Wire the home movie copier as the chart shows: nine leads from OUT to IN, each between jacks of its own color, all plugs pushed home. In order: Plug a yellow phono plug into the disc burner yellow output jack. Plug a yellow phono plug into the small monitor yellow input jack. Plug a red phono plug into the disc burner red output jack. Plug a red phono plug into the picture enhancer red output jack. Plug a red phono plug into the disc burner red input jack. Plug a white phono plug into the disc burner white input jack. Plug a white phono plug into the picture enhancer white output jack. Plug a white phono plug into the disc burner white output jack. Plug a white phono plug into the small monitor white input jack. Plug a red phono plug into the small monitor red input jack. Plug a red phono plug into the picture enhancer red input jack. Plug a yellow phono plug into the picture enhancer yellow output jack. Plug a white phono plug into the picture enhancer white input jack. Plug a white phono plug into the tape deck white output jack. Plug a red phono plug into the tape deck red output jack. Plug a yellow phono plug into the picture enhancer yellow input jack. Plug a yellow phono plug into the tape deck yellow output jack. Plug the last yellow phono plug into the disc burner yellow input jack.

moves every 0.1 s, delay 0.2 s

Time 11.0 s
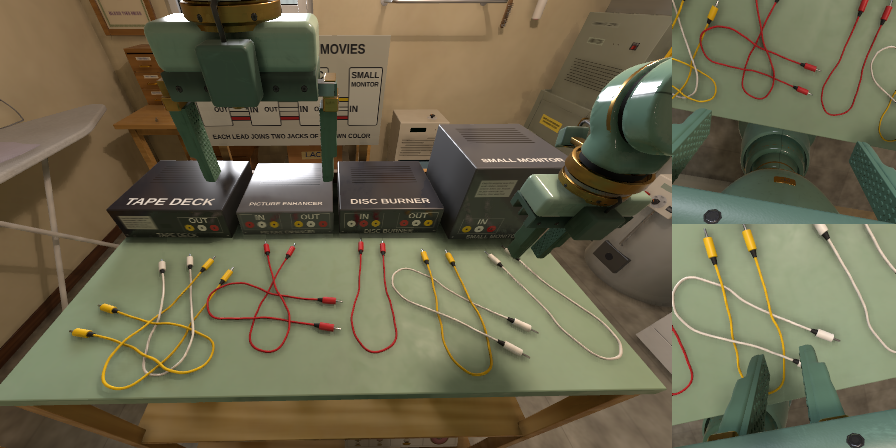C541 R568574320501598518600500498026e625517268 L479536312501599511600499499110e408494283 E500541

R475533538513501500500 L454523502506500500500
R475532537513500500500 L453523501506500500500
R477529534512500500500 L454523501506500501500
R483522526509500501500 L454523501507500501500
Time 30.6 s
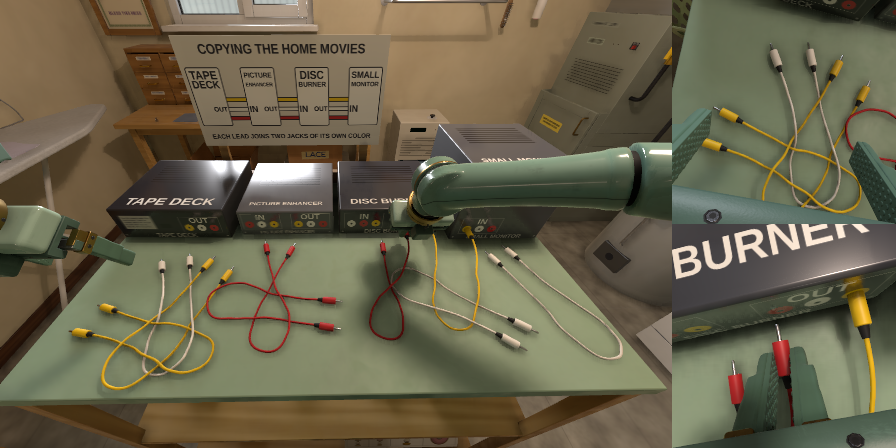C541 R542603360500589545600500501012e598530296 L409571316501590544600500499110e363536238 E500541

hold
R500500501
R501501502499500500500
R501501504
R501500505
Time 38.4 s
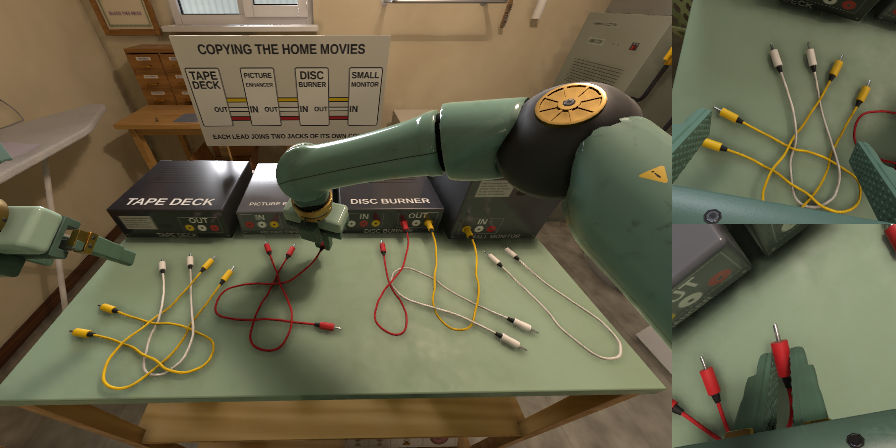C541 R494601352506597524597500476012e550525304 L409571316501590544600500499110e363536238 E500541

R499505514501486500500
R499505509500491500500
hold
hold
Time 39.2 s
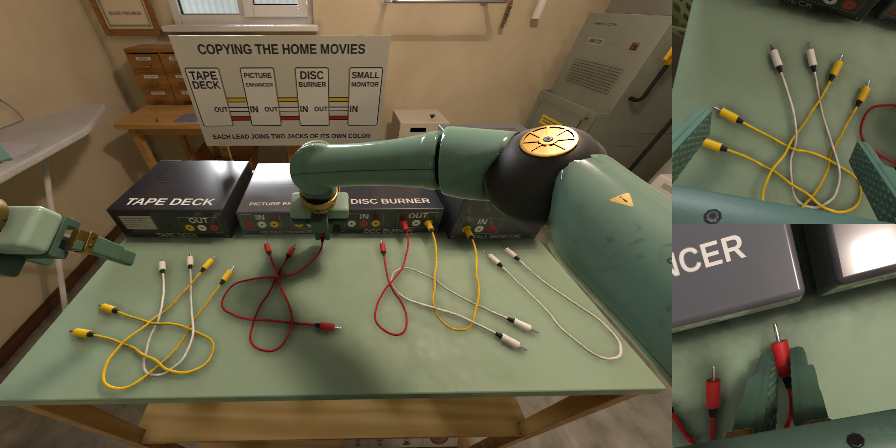C541 R493604358500597526600500499012e550531305 L409571316501590544600500499110e363536238 E500541

R500499502499499500500
R500500504499498500500
R500500505
R501500504500499500500
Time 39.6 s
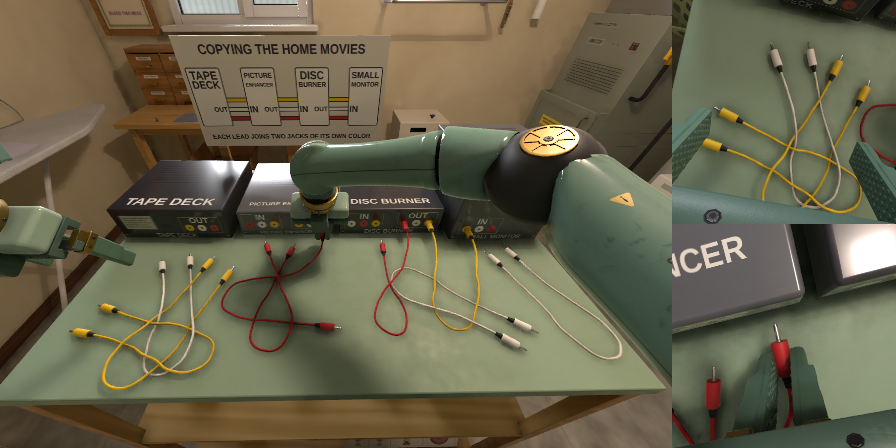C541 R493603359500597525600500500012e550532305 L409571316500590544600500499110e363536238 E500541

R501500504
R501500505
R500500505
R500500505
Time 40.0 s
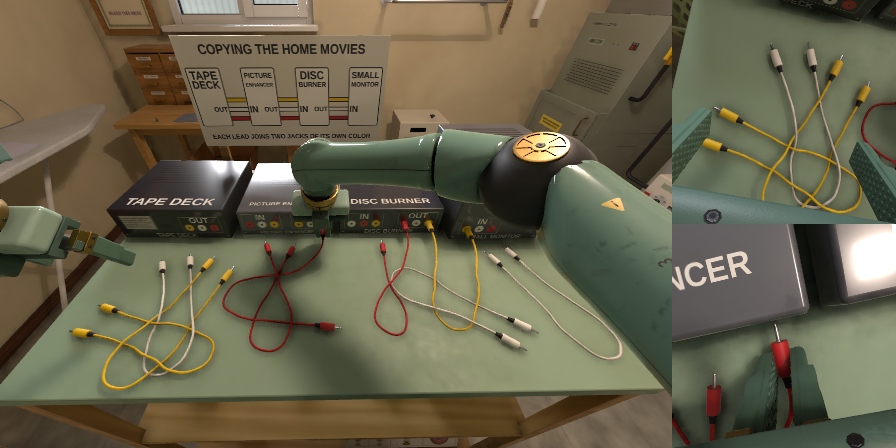C541 R493604361500597525600500502012e549533305 L409571316500590544600500499110e363536238 E500541

R501499506
R501499507
R501500508
R501500508502501500500
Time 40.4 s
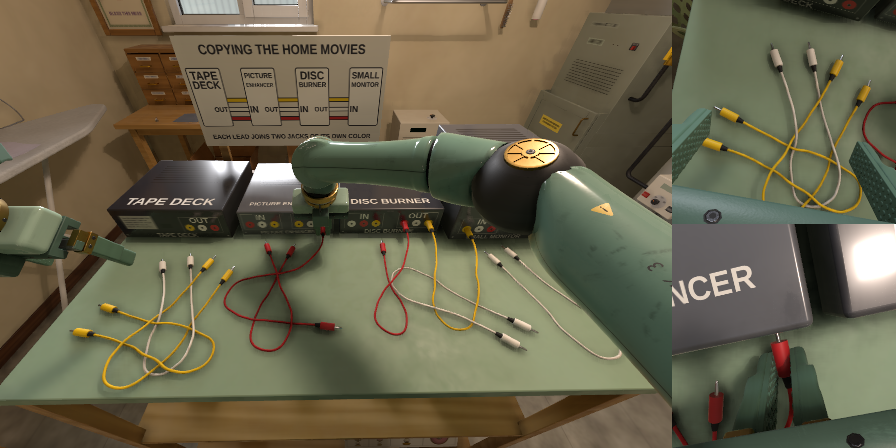C541 R493604363499597524600500502012e547534305 L409571316500590544600500499110e363536238 E500541

R501500509
R501500510
hold
hold
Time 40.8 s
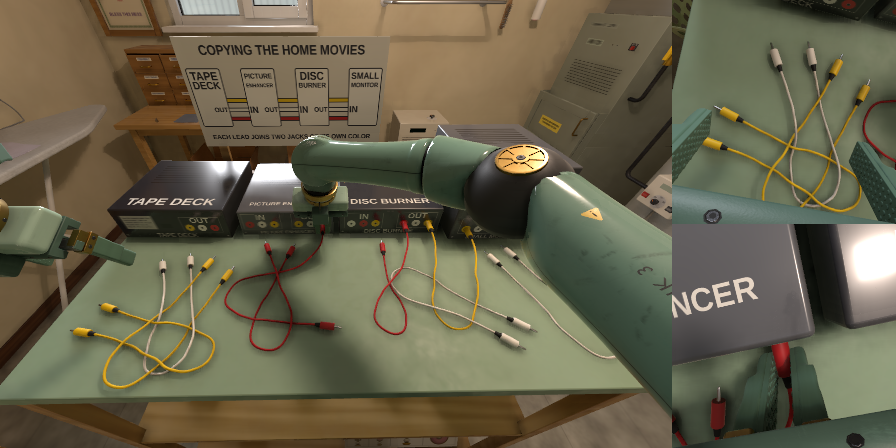C541 R492604366499597524600500501012e545536305 L409571316500590544600500499110e363536238 E500541

R501500503
R501500501502500500510
R501500500502500500507
hold
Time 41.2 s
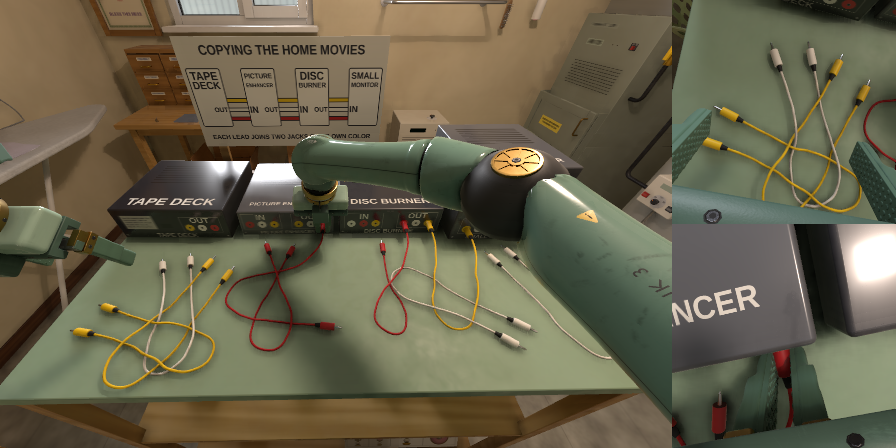C541 R492604366500597525600500501022e546535305 L409571316501590544600500499110e363536238 E500541

hold
R500498500
R500494499500501500500
R500489496500503500500
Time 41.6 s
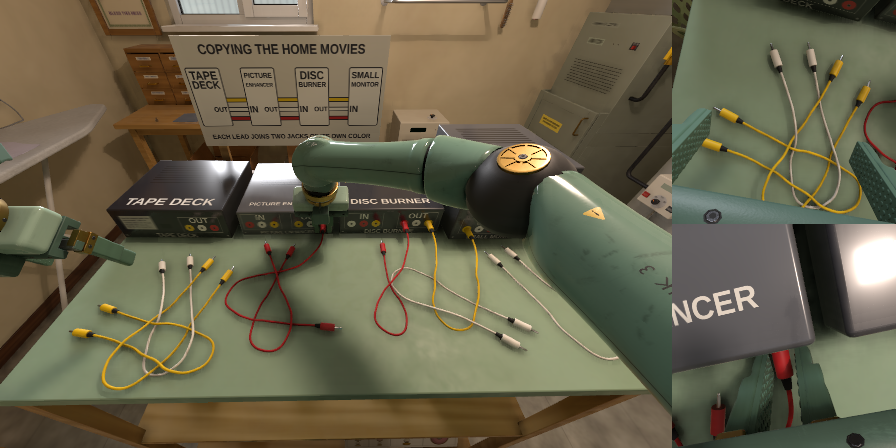C541 R493604365500597526600500501019e547535305 L409571316501590544600500499110e363536238 E500541

R501484488499508500500
R501482479499515500500e504476498
R501485469499521500500e503470496
R501492462498526501507e501471495
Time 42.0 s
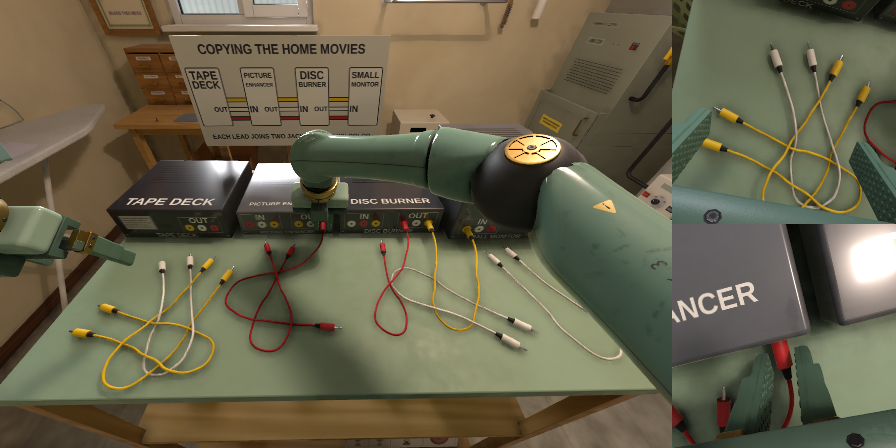C541 R493599362502597525600500493019e548529304 L409571316501590544600500499110e363536238 E500541

R501497458497528501500
R501499457497529501500
R501499457497529501500
R501500456497529502500
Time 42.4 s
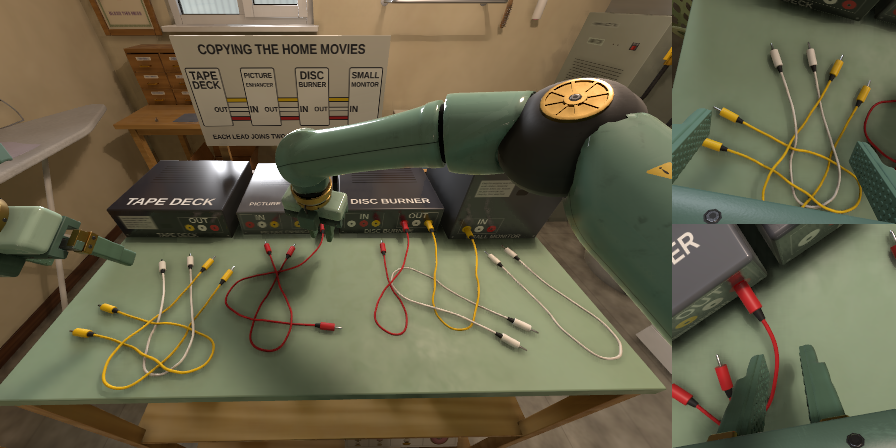C541 R493596347509597521590500457026e548517302 L409571316501590544600500499110e363536238 E500541

R501500456498529502500
R501500455498529502500
R500500456498528502500
R500501458498528502500
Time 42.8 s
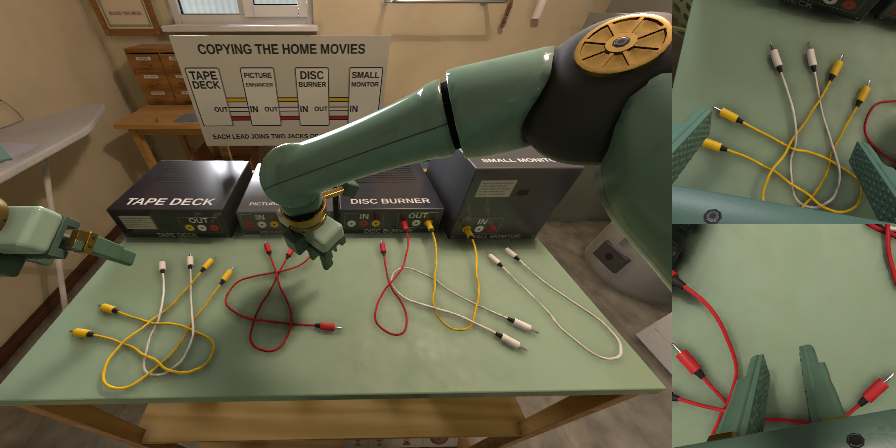C541 R494596327514598512561501421026e546508298 L409571316501590544600500499110e363536238 E500541

R499504462498526502500e485478484
R499507467498522502500e475476478
R499507477498516501500e477481480
R500506487499510501500e483489486
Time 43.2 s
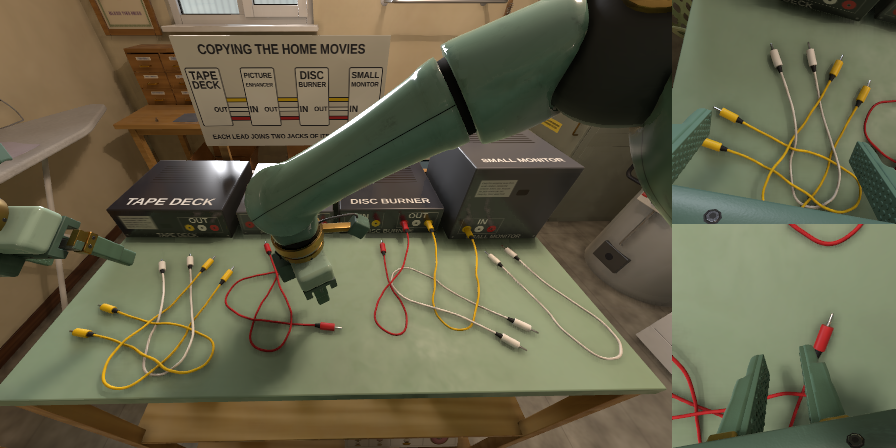C541 R494598313515599506531501405026e540499291 L409571316500590544600500499110e362536238 E500541

R501504494
R501501498500501500500
hold
hold
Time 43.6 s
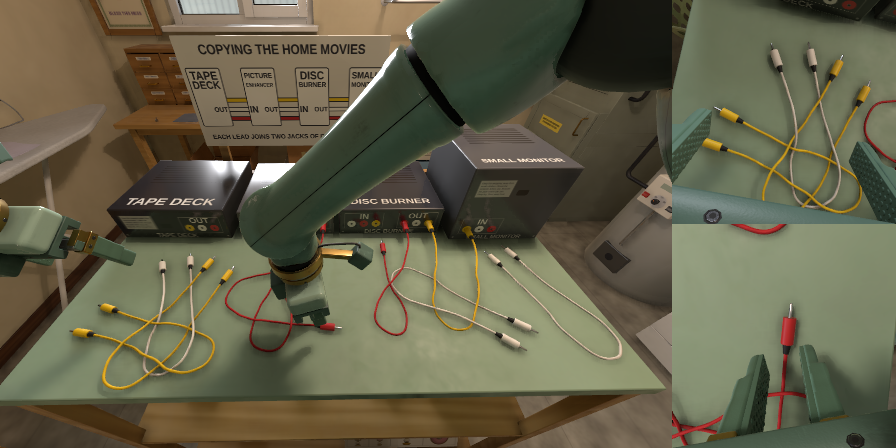C541 R494600308515599503519500402026e535496288 L409571316500590544600500499110e363536238 E500541

R503507498500501500503
R506515498500502500500
R507522497500502500500e492508502
R507524498500502500500e491509502
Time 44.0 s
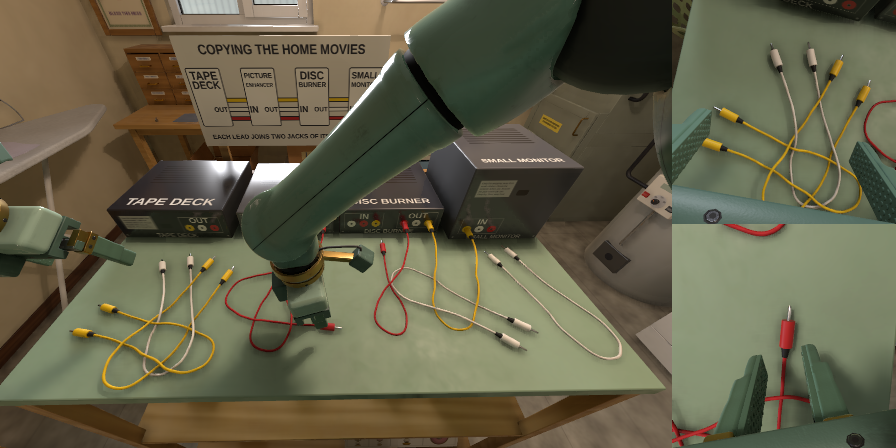C541 R496603308515599503517500402029e535497288 L409571316500590544600500499110e363536238 E500541

R504519498e492509502
R502512499e495507502
R500505500e498503501
R500501500500500500471e498501500
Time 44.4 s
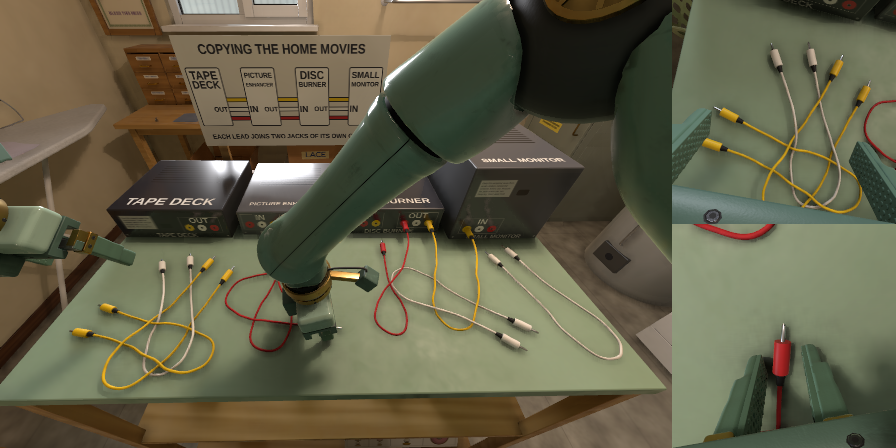C541 R497611307515599502516500401029e532500289 L409571316501590544600500499110e363536238 E500541

hold
hold
hold
hold
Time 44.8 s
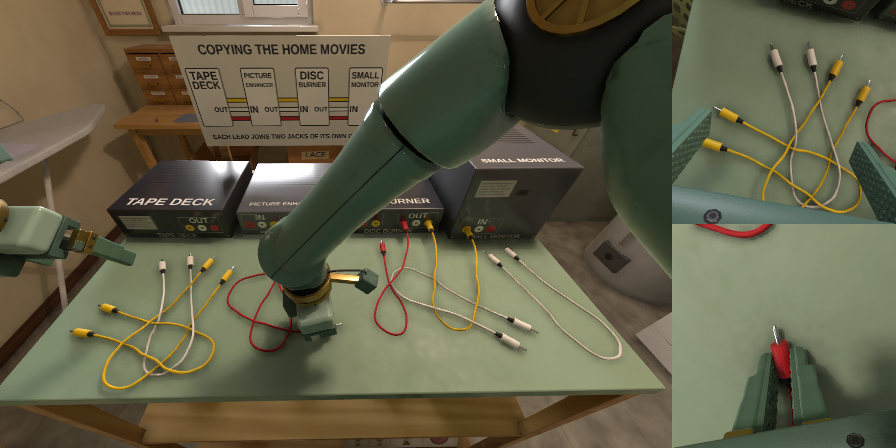C541 R497611307515599502516500401012e531501289 L409571316500590544600500499110e363536238 E500541

R500494499
R501487500500499500500
R502477504500496500500e517490501
R504471510500492500500e525490504
R509472519500486500500
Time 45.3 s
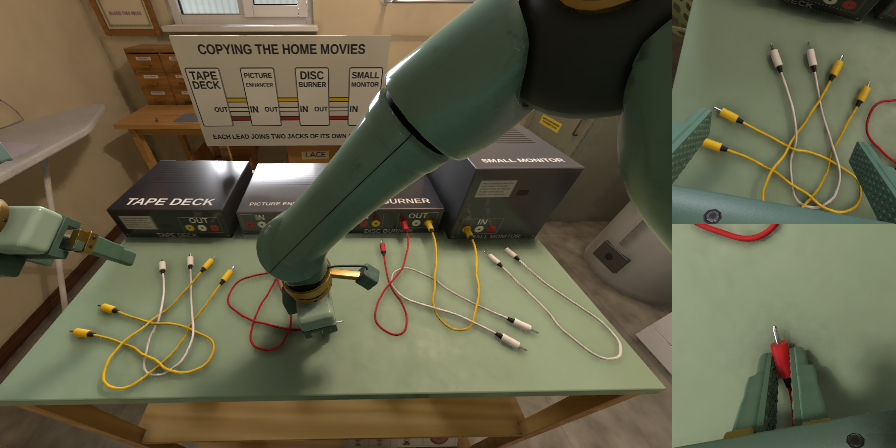C541 R498606308515599503518500402012e534498289 L409571316501590544600500499110e363536238 E500541

R512478528500479500500
R514488535500474500500
R516495539500471499500
R517499540501471499500e532524519
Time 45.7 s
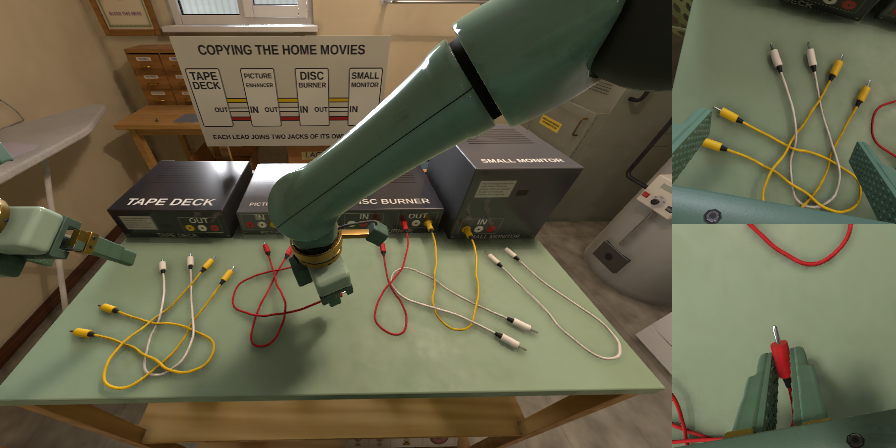C541 R503597320513599507549500413012e547498293 L409571316501590544600500499110e363536238 E500541

R516499540501470499500e533527518
R517500539501471500500
R516500539501471500500
R516500538501471500500
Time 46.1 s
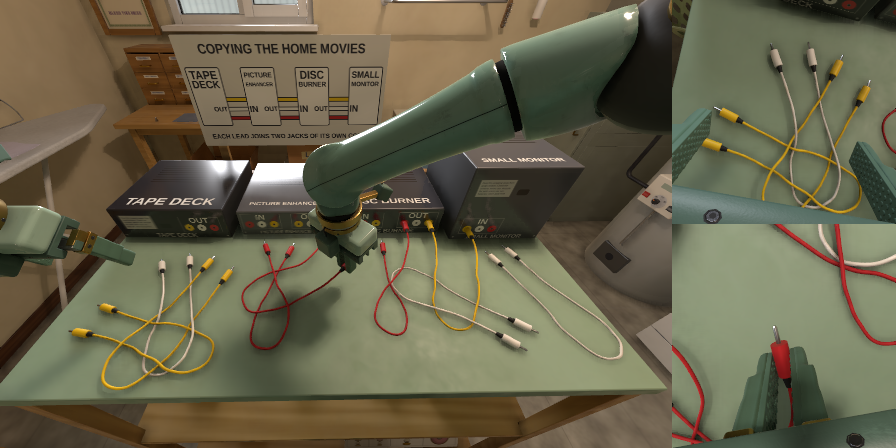C541 R508597335510599511578500438012e559507299 L409571316501590544600500499110e363536238 E500541

R516501538501471499500
R515503535501472499500
R512506530500475500500
R509510523500480500500
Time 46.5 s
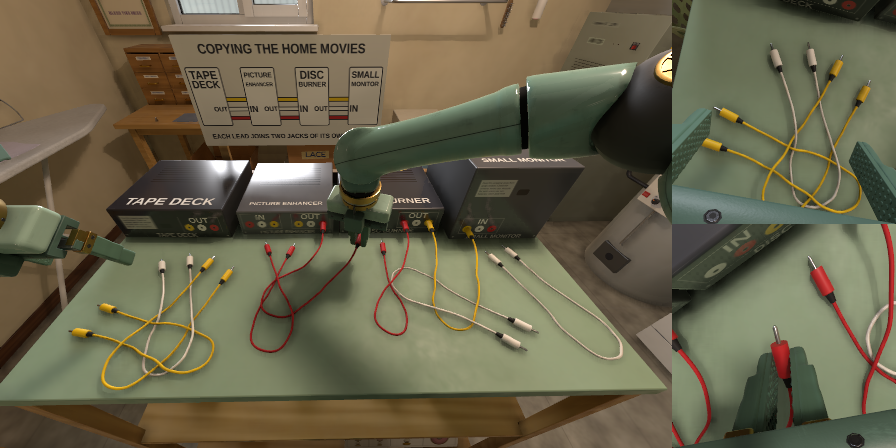C541 R514597351504599515597500475012e567518303 L409571316501590544600500499110e363536238 E500541

R507514517501486500500
R504513510501491500500
R502509506501494500500
R501504502
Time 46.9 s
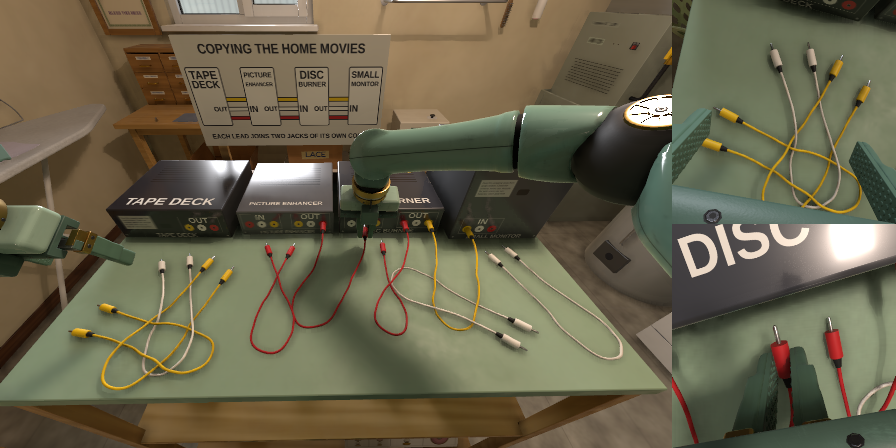C541 R517603359500599516600500499012e569526305 L409571316500590544600500499110e363536238 E500541

hold
hold
R500500500499500500500
R500500501497500500500
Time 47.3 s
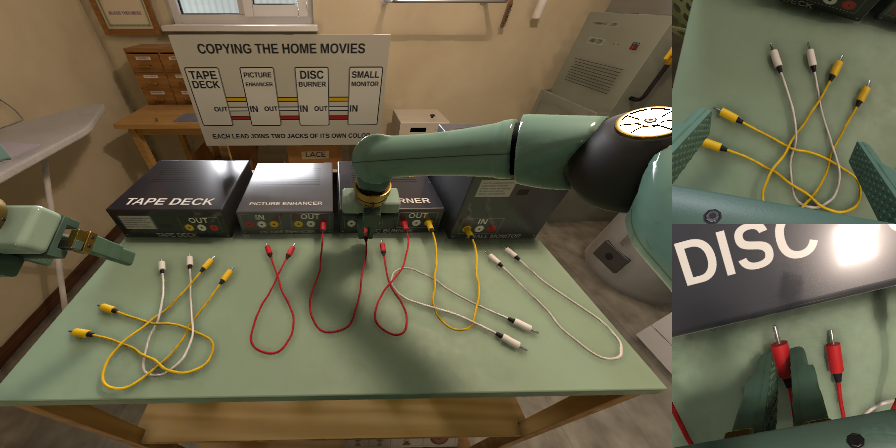C541 R518604359500599516600500500012e570527305 L409571316500590544600500499110e363536238 E500541

R500500502496500500500
R500500503496500500500
R500500504497500500500
R500499505
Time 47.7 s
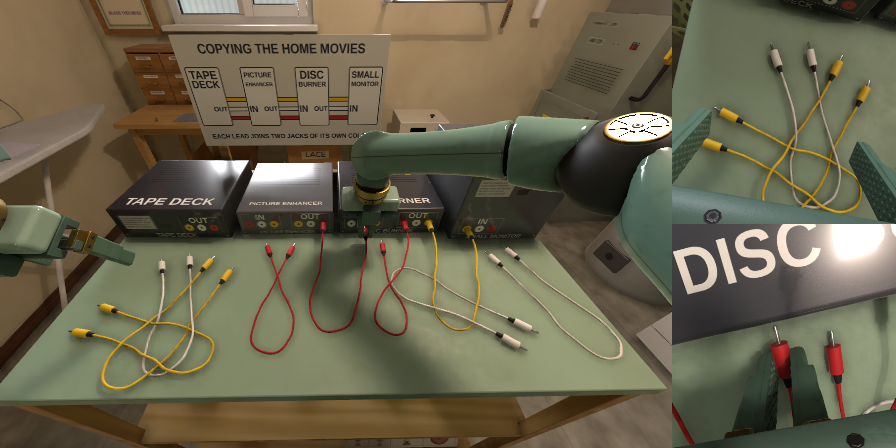C541 R518604361500599511600500500012e568529305 L409571316500590544600500499110e363536238 E500541

R499499505
R500500505
R501500506
R500500506501500500500
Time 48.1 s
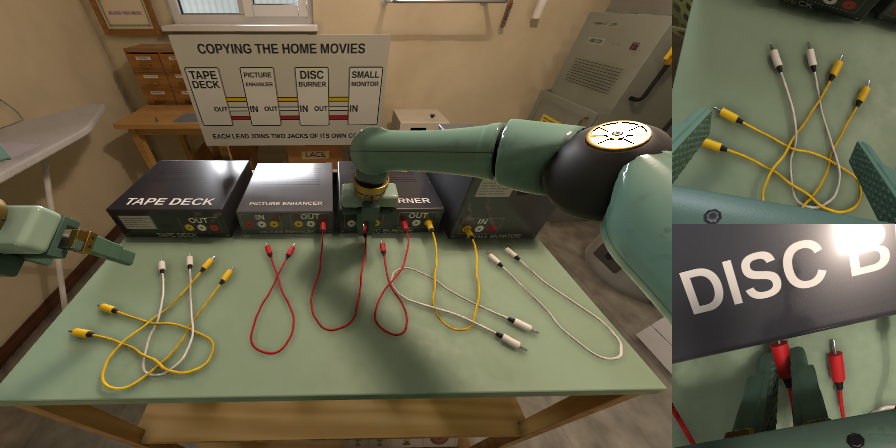C541 R517604363500599510600500500012e565531306 L409571316500590544600500499110e363536238 E500541

R500500507
R500500507
R501500507
R501500509502500500500
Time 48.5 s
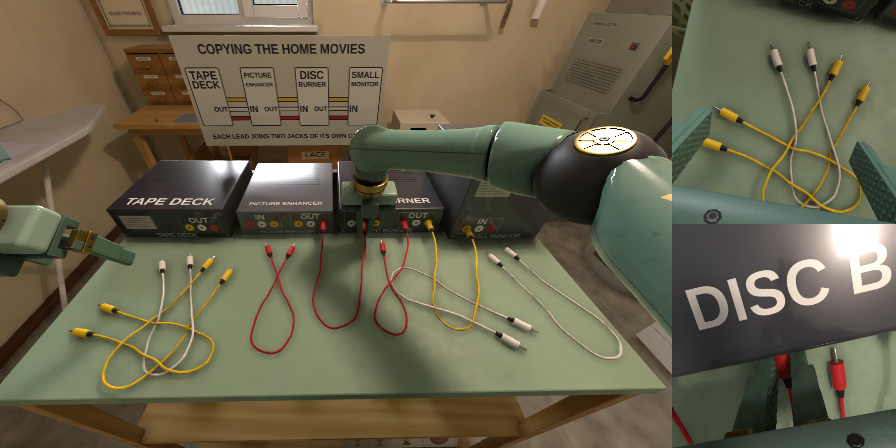C541 R517604365500600510600500500012e563532306 L409571316500590544600500499110e363536238 E500541

R501500510
hold
R501500506
hold
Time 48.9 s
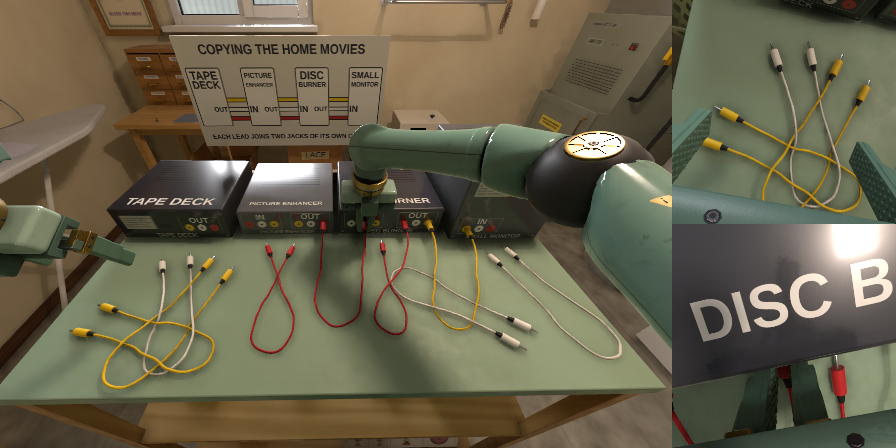C541 R517604366500599510600500501012e562533307 L409571316500590544600500499110e363536238 E500541

hold
R501500503
R501500501502501500510
R501500500502501500507
hold
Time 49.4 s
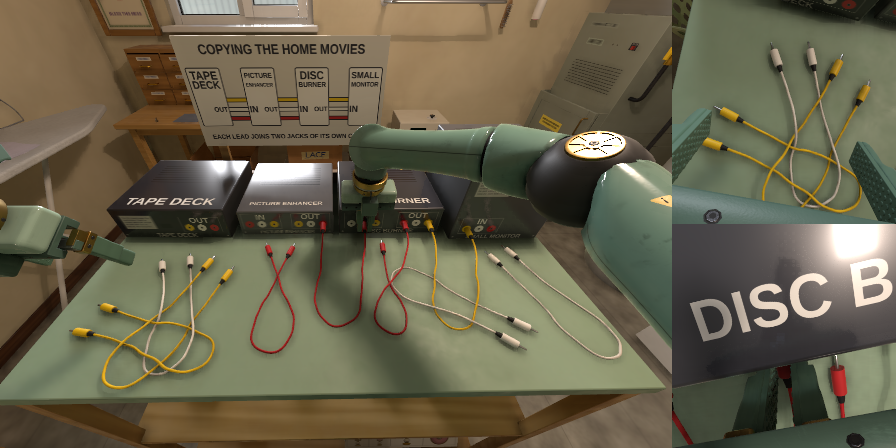C541 R517604366500599511600500500020e563532306 L409571316501590544600500499110e363536238 E500541

R500499499
R500498499
R501494499500499500500
R503489498500496500500
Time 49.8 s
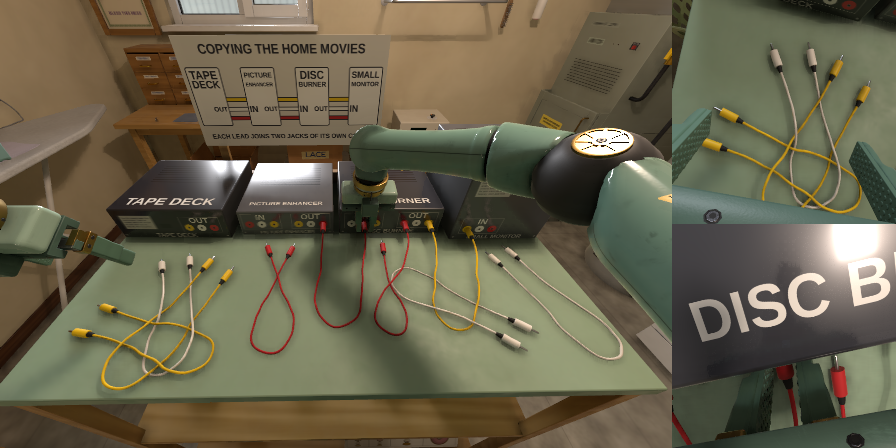C541 R517604366500599512600500500019e564532306 L409571316501590544600500499110e363536238 E500541

R506484494501491501500e515486497
R510482491501485501500
R513487488501478501500
R514494487501473501507
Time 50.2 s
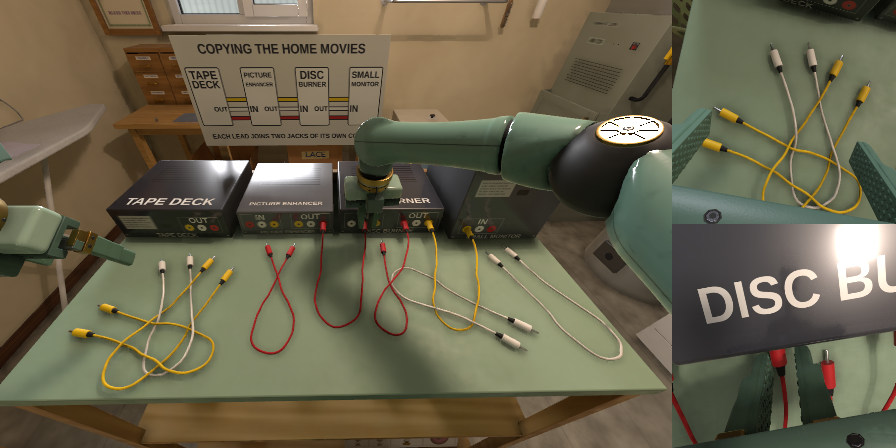C541 R521598363497599513599500516019e569528305 L409571316501590544600500499110e363536238 E500541

R514498487502472501500
R513499487502471502500
R513499487501471502500
R514500487501471502500
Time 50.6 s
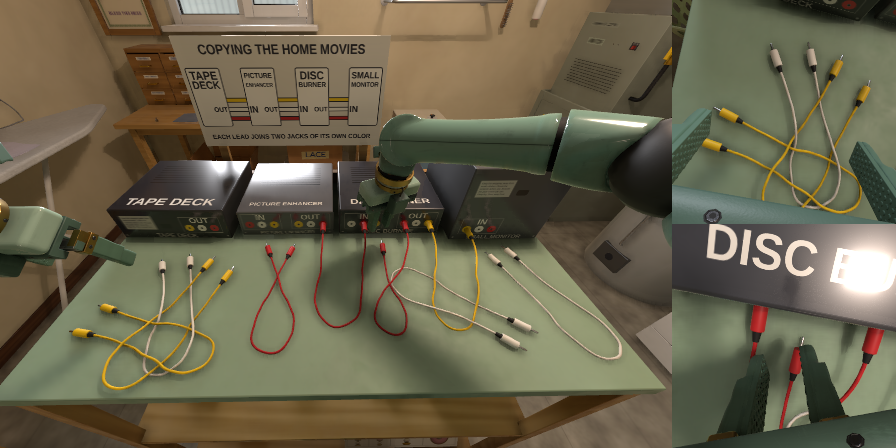C541 R526597358489599513584501555026e583528302 L409571316501590544600500499110e363536238 E500541

R514500487501472501500
R513500487501472501500e521506492
R513500486502471502500e520505492
R513500486501471502500e520508491
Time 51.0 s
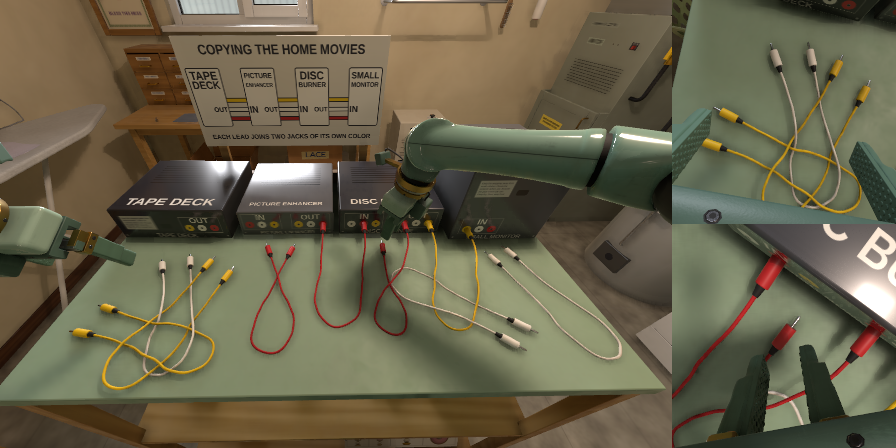C541 R531596353483598510559501581026e593531299 L409571316501590544600500499110e362536238 E500541

R513499486501472502500
R514500486501471501500
R514500485500471502500
R514500485499472502500
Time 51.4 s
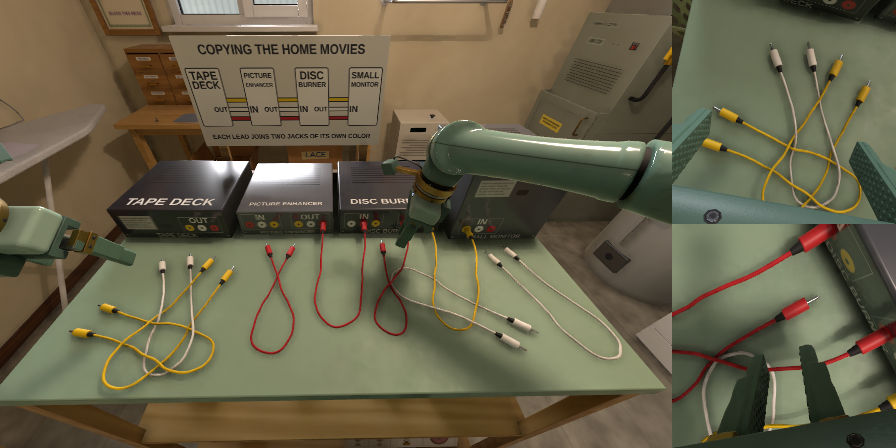C541 R537596347477597503515500599026e601535295 L409571316501590544600500499110e363536238 E500541

R514500485499472502500
R514500485498471502500
R514500485498471502500
R514499485498471502500
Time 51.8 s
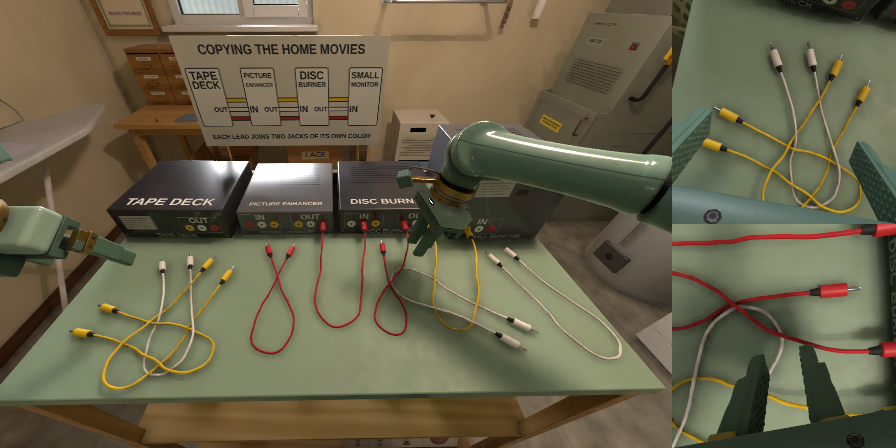C541 R542597341475596493479501598026e606539292 L409571316501590544600500499110e363536238 E500541

R515499485498471502500
R515499485498471502500
R515500485499472502500
R515500485499472502500
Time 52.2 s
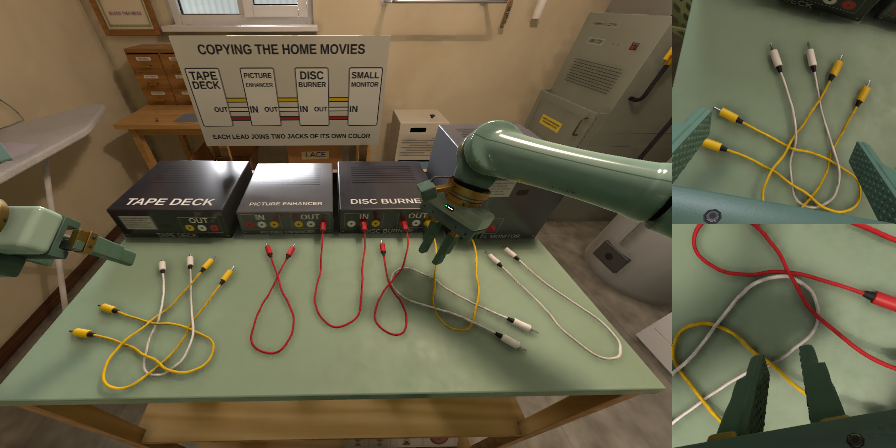C541 R549596334478595479436502577026e608541290 L409571316501590544600500499110e363536238 E500541

R516500485498471502500
R516499486498471502500e502498499
R516499486498471501500
R516499486498471500500
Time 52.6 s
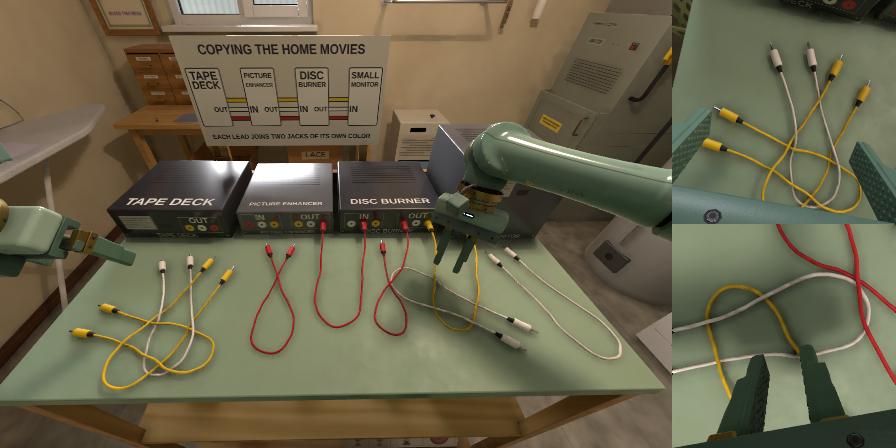C541 R555596329484594471413500549026e610542289 L409571316500590544600500499110e363536238 E500541

R516499486497472500500
R517499486497471499500
R517500487497471499500
R517500487497472499500
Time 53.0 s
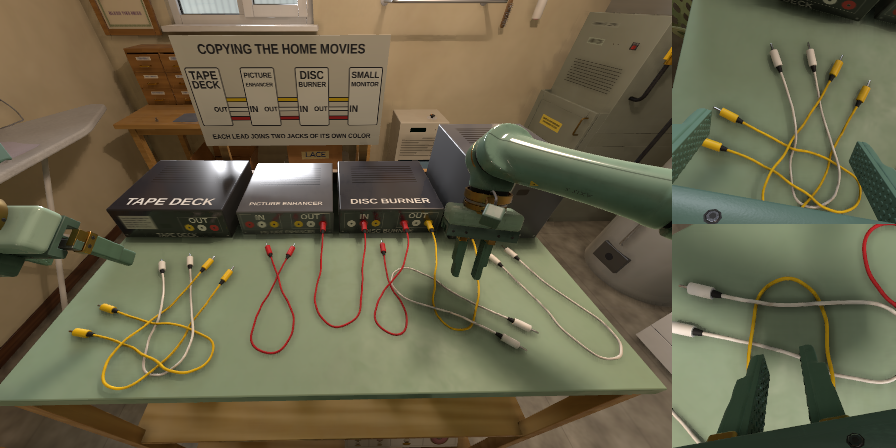C541 R563596323500593464400501503026e611541288 L409571316500590544600500499110e363536238 E500541

R517499487497472499500
R517499488497472499500
R517499488498471499500e506496495
R517499488498471499500e507490494
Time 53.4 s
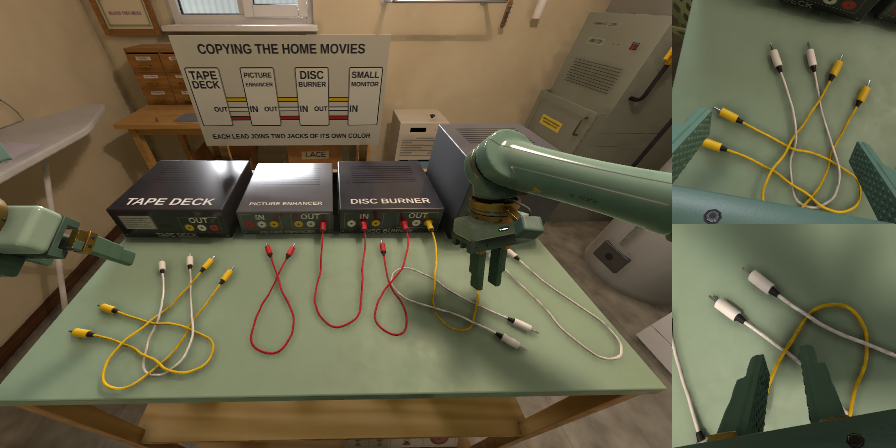C541 R569596318514592463405501468026e613541287 L409571316501590544600500499110e363536238 E500541

R517499489497472499500e506489494
R517500489497473499500e507492493
R516503489498474499500e508496492
R516506489498478498500
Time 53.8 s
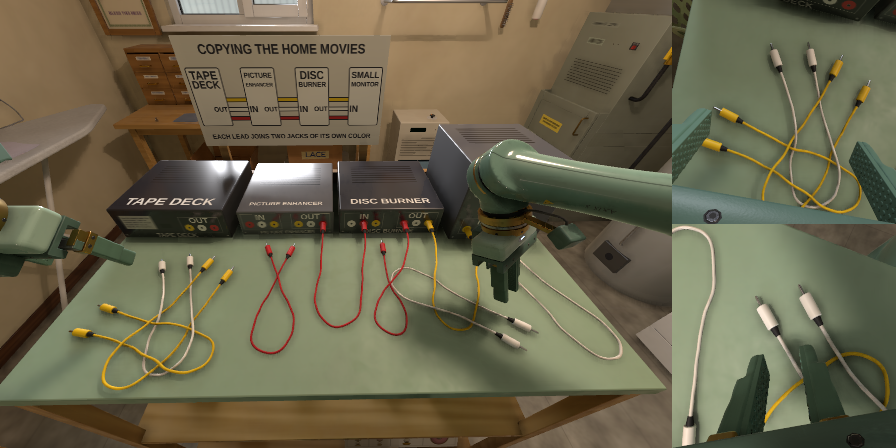C541 R577596313531590470430500429026e616538284 L409571316501590544600500499110e363536238 E500541

R513506491499484499500
R508506494499491499500
R504503497499496499500
R501501499
